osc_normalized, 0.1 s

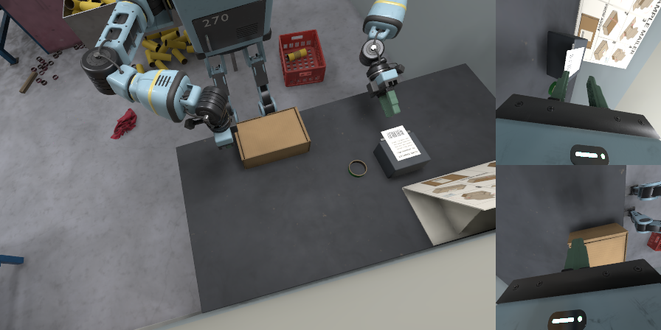R 538 -128 950, 0 1 -100, -100 1 0, 0. L 577 415 922, 93 2 -37, 37 0 93, 34. Base. Camera 984 -81 1692, -43 0 -90, 25 96 -12

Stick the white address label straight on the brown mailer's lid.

[0.000, 0.000, 0.000, 0.000, 0.000, 0.000, 1.00, 0.011, 0.001, -0.072, 0.001, -0.098, -0.001, 0.38, 0.000, 0.000, 0.000]
